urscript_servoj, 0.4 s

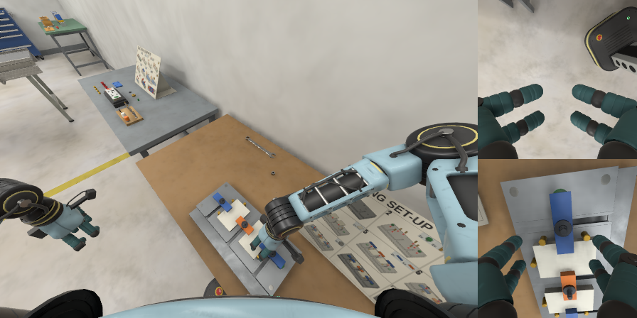R joints 93 33 -126 135 66 -65 -21, 259 -99 94, -1 -1 -100, -61 79 0, 87, tips 19 -52 131, 19 52 131, -19 52 131, -19 -52 131. L joints 82 115 -100 129 -99 74 -110, 273 451 161, 0 1 -100, -58 -82 -1, 29, tips 19 23 109, 19 -23 109, -19 -23 109, -19 23 109. Torso joints 822. Base. Head 0 50. Camera 129 2 668, 65 0 -76, 0 -100 0
servoj([1.6215, 0.5677, -2.2017, 2.3567, 1.1544, -1.1271, -0.3592]) # right
rq_move(56) # right
set_thumb([0.019, -0.052, 0.131]) # right
set_index([0.019, 0.052, 0.131]) # right
set_middle([-0.019, 0.052, 0.131]) # right
set_ring([-0.019, -0.052, 0.131]) # right
servoj([1.4351, 2.0004, -1.7485, 2.2494, -1.7264, 1.2987, -1.9191]) # left
rq_move(189) # left
set_thumb([0.019, 0.023, 0.109]) # left
set_index([0.019, -0.023, 0.109]) # left
set_middle([-0.019, -0.023, 0.109]) # left
set_ring([-0.019, 0.023, 0.109]) # left
set_torso([0.822])
set_base([0.000, 0.000, 0.0000])
set_head([-0.0015, 0.8681])

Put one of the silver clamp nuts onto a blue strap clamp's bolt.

servoj([1.6045, 0.6722, -2.1275, 2.2007, 1.2623, -1.1320, -0.1373]) # right
rq_move(134) # right
set_thumb([0.019, -0.034, 0.131]) # right
set_index([0.019, 0.033, 0.131]) # right
set_middle([-0.019, 0.034, 0.131]) # right
set_ring([-0.019, -0.035, 0.131]) # right
rq_move(188) # left
set_ring([-0.019, 0.024, 0.108]) # left
set_base([0.000, 0.000, 0.0003])
